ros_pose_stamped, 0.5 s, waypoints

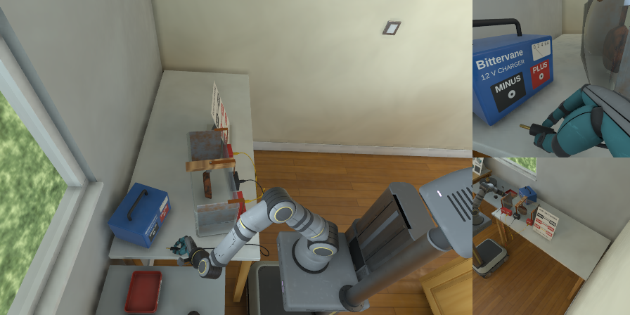R 592 -10 868, 73 -3 -68, -5 -100 0, 3, tips 13 28 104, 13 49 105, 5 38 53. Base. Camera 428 407 1906, -5 -65 -76, -100 1 7
pose: {position: {x: 0.5921, y: -0.0099, z: 0.8676}, orientation: {x: 0.917, y: -0.024, z: 0.398, w: 0.008}}
gripper: {position: 0.0027}
thumb: {thumb_x: 0.0129, thumb_y: 0.0281, thumb_z: 0.1043}
index: {index_x: 0.0132, index_y: 0.0491, index_z: 0.1054}
middle: {middle_x: 0.0054, middle_y: 0.0377, middle_z: 0.0528}
base: {forward: 0.0000, left: 0.0000, turn_left: 0.000}

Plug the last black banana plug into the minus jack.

pose: {position: {x: 0.6076, y: -0.0292, z: 0.8663}, orientation: {x: 0.916, y: -0.070, z: 0.394, w: 0.029}}
gripper: {position: 0.0000}
thumb: {thumb_x: 0.0146, thumb_y: 0.0402, thumb_z: 0.1003}
index: {index_x: 0.0152, index_y: 0.0373, index_z: 0.1015}
middle: {middle_x: 0.0054, middle_y: 0.0378, middle_z: 0.0528}
base: {forward: -0.0001, left: 0.0000, turn_left: 0.000}
